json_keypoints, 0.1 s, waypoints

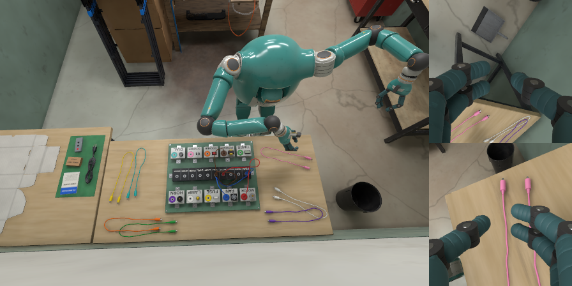R 427 88 975, 15 67 -73, 94 -32 -10, 21, tips 0 -19 145, 12 19 147, -12 18 147. L 277 542 1063, 33 -1 -94, 81 51 28, 21, tips 0 19 146, 12 -18 147, -12 -18 147. Base. Camera 802 -335 1951, -38 1 -93, 4 100 -1
{"right": {"points": [408.3, 8.5, 1062.4, 407.4, 95.0, 976.8, 445.6, 81.8, 972.8], "thumb": [0.0, -19.1, 145.4], "index": [11.5, 18.9, 146.8], "middle": [-11.5, 18.2, 147.1]}, "left": {"points": [237.1, 543.0, 1175.8, 293.6, 551.9, 1068.4, 260.6, 531.4, 1056.9], "thumb": [0.0, 19.4, 145.6], "index": [11.5, -18.4, 146.5], "middle": [-11.5, -18.1, 146.7]}, "base": [0.0, 0.0, 0.000]}

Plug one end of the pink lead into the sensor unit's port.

{"right": {"points": [400.6, 78.7, 1006.8, 417.8, 166.9, 924.8, 455.9, 160.1, 935.2], "thumb": [0.0, -19.3, 145.3], "index": [11.5, 19.0, 146.7], "middle": [-11.5, 18.3, 147.0]}, "left": {"points": [237.3, 543.0, 1175.8, 293.9, 551.9, 1068.4, 260.8, 531.3, 1057.0], "thumb": [0.0, 19.3, 145.7], "index": [11.5, -18.5, 147.0], "middle": [-11.5, -18.0, 147.3]}, "base": [0.1, 0.0, 0.000]}
